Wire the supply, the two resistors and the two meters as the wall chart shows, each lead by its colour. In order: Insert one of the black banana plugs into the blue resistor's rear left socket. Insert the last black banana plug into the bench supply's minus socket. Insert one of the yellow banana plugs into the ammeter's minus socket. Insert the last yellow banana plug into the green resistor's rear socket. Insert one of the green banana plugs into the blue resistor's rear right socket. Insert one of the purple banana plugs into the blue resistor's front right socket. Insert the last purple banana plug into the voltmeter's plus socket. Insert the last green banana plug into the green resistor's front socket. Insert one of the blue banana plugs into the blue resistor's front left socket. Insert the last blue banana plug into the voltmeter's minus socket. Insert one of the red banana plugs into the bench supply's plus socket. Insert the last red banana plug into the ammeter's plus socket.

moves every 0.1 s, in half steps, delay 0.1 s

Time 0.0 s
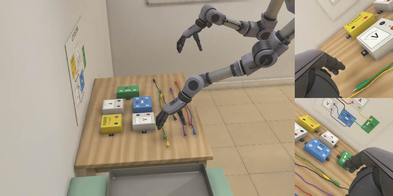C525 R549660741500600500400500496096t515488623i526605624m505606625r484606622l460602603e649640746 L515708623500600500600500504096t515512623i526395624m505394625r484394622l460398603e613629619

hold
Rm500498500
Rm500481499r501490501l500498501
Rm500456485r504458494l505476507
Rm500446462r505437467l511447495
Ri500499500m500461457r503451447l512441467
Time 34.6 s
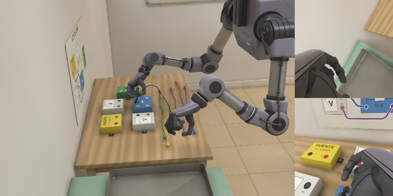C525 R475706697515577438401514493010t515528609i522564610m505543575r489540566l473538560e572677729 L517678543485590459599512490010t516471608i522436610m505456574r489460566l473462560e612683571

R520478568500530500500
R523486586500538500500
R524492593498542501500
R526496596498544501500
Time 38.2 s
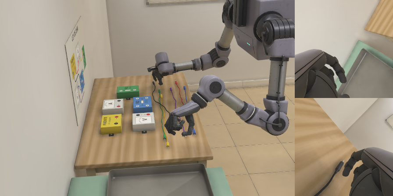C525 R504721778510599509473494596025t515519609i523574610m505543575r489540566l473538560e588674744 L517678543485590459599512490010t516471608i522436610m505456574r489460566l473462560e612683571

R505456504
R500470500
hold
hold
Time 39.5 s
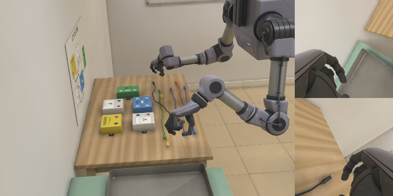C525 R504709781511596527439485578014t515525609i522565610m505543575r489540566l473538560e596669753 L517678543485590459599512490010t516471608i522436610m505456574r489460566l473462560e612683571

R488514517515454493500t500501499i500498499
R488514517517452492500t501507497i500492496m500500497r500500498l500500498
R491514517517452492500t500501500i500501500m500500499r500499500l500499500
R491514517517452492500m500500501r500500501l500500501
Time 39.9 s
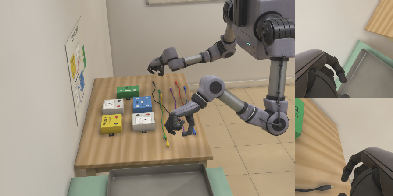C525 R501711785505591542415481550009t516528608i522561608m505543574r489540566l473538559e601666758 L517678543485590459599512490010t516471608i522436610m505456574r489460566l473462560e612683571

R488512517515454493500r500500501l500500501
R489512516514458495500m500500501
R491510515510468497500
R493510513508480497500
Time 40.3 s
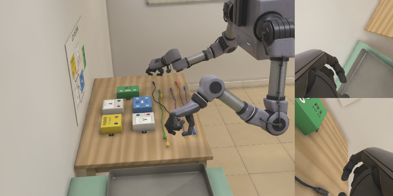C525 R498713789494585552403483517011t516528609i522565609m505543575r489540566l473537560e605660764 L517678544485590459599512490010t516471608i522436610m505456574r489460566l473462560e612683571

R496506508503490498500
R498502501500496500500
R500500500
hold
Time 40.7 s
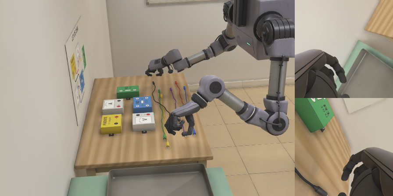C525 R497714790490584554402484506011t516528609i522565609m505543575r489540566l473537560e605659765 L517678544485590459599512490010t516471608i522436610m505456574r489460566l473462560e612683571

R498500501
R498510504508500501500
R496522505517502502500
R498536504524502504500
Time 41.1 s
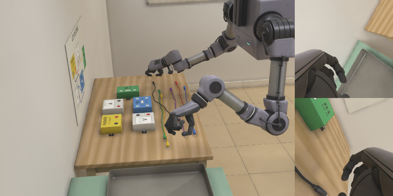C525 R497716791489581557402483506011t516528609i522565609m505543575r489540566l473537560e605660764 L517678544485590459599512490010t516471608i522436610m505456574r489460566l473462560e612683571

R496540505529500505500
R499540506529500505500
R498536501525500503500
R500530500518500504500
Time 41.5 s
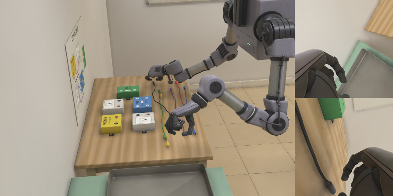C525 R496723793487568572402479503011t516528609i522565609m505543575r489540566l473537560e603669754 L517678544485590459599512490010t516471608i522436610m505456574r489460566l473462560e612683571

R499522498510500503500t500503500i500498500
R501518502t500506500i500495500
R500516500
R500510500i500495500
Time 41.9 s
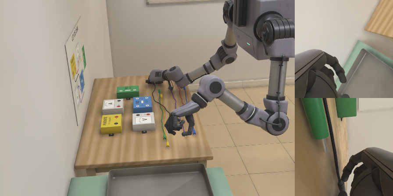C525 R496728793486563577403477501005t515532609i522561610m505543575r489540566l473537560e601672749 L517678544485590459599512490010t516471608i522436610m505456574r489460566l473462560e612683571

Ri500495500
Rt501502500
R504506499t501503500i500495500
Rt501499500i500495500
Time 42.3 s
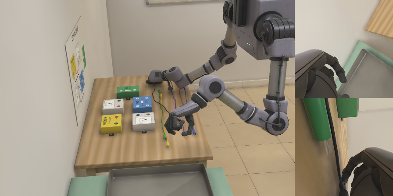C525 R495728793486563577403477501001t515534609i522558610m505543575r489540566l473537560e600672749 L517678544485590459599512490010t516471608i522436610m505456574r489460566l473462560e612683571

Rt501501499i500497499m500500499
Rt501505497i500495497m500500497r500500497l500500498
Rt501508496i499493495
R504504499t501509496i499491495m500500497r500500497l500500497
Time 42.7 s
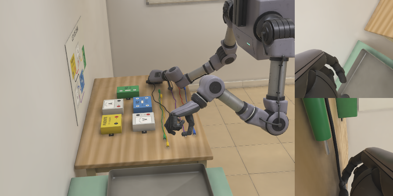C525 R495728793486563577403477501000t515535608i522557609m505543573r489540564l473537558e600672749 L517678544485590459599512490010t516471608i522436610m505456574r489460566l473462560e612683571

R504484499496500498500t502513494i499487492m500500497r500500497
R502462493492498496500t503514493i499486491m500500497r500500497l500500498
R488440474478496494500i499487492m500500497r500500497l500500498
R474436447464496490500t502512495i499488494m500500497r500501497l500500498
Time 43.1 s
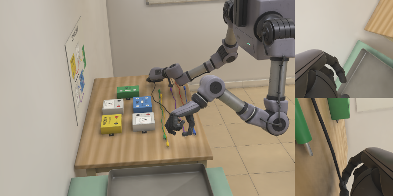C525 R496723792487567573402479502000t515536608i522556609m505543569r489540561l473537556e602671751 L518678543485590459599512490010t516471608i522436610m505456574r489460566l473462560e612683571

R465448416455494487500t503513494i499487492m500500497l500500498
R461464396451492485500t503515493i499485491m500500497r500501498l500501498
R458472393449492486500t504516492i499485490m500500497r500501498l500501498
R454470391447492487500t503516492m500501498
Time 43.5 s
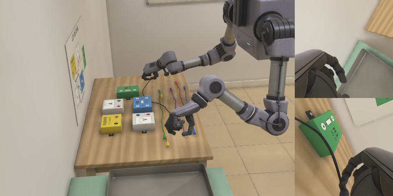C525 R489714773491588547401489502000t514536608i522556610m505543565r488541558l473538553e599669753 L517678543485590459599512490010t516471608i522436610m505456574r489460566l473462560e612683571

R457472395449492486500r500501499l500501499
R457472395448492485500
R457472395448492485500
R455470393449492486500m500501499r500501499l500501499
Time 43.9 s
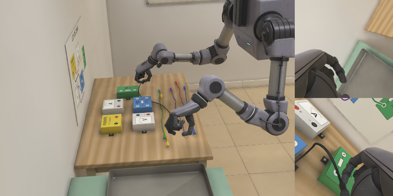C525 R480709749499599511400499499000t514536608i522556610m505544563r488542556l472539552e587671749 L517678543485590459599512490010t516471608i522436610m505456574r489460566l473462560e612683571

R455472393449494486500
R457472392447494487500
R457474395449492486500
R461480396449492486500
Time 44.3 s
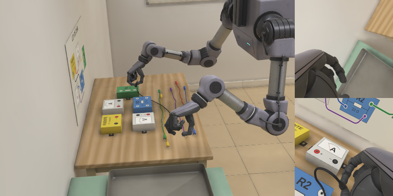C525 R471702724509596474401507492000t513537608i522556610m505545562r488543555l472540551e572672740 L517678543485590459599512490010t516471608i522436610m505456574r489460566l473462560e612683571

R477498401450494488500
R497522414455494487500
R516540442464496490500t507513493i499485489
R521540471475498494500
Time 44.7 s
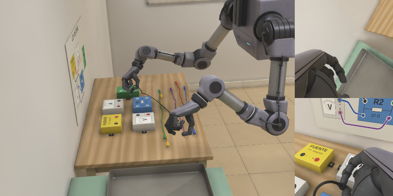C525 R468703703521581445402513483000t512538607i522556610m505545562r488543555l472540551e563671732 L517678543485590459599512490010t516471608i522436610m505456574r489460566l473462560e612683571

R517528492
Rt506509496i499488492
Rt505504498i499492495
hold
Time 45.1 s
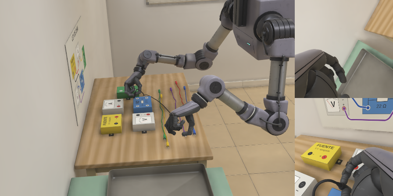C525 R470707701522576439403513481000t513537607i522556610m505545562r488543555l472540551e565672732 L517678543485590459599512490010t516471608i522436610m505456574r489460566l473462560e612683571

R501500502
hold
hold
R502502503505500504500
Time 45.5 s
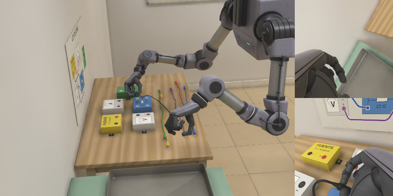C525 R471707701522576439403513481000t515536608i522555610m505545562r488543555l472540551e565672732 L517678544485590459599512490010t516471608i522436610m505456574r489460566l473462560e612683571

R508504507512500506500
R515506509522498509500
R518506514529498511500
R518506517533498513500
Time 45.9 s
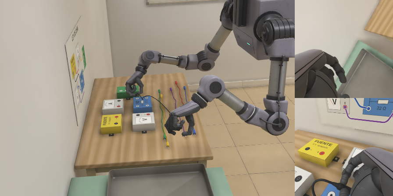C525 R472708703518584448402510482000t515536608i522555610m505545562r488543555l472540551e568674732 L517678544485590459599512490010t516471608i522436610m505456574r489460566l473462560e612683571

R518508517533500513500
R518508514533500513500
R518510514533498513500
R518512514533498513500t502508497i499492494
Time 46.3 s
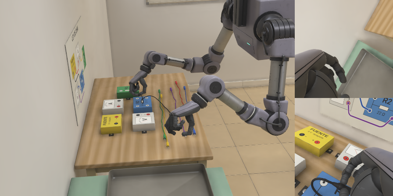C525 R476710707510595470401505484000t515536608i522555610m505545562r488543555l472540551e574678728 L517678543485590459599512490010t516471608i522436610m505456574r489460566l473462560e612683571

R515514513531498514500t502506498i499493495
R513516510530498512500t502507498
R510520507529500511500t502506498
R505520504525500509500
